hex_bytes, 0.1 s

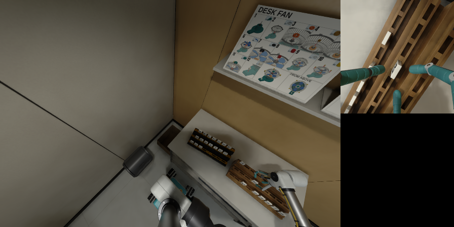R 657 993 52, 0 100 0, 66 0 75, 49, tips 0 -31 200, 27 16 199, -27 15 200. Base. Camera 1126, 0 83 56, 100 1 0

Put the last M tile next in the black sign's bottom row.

8087FB869800800800D7680082D8007DB7EA80082B7EA800800800800
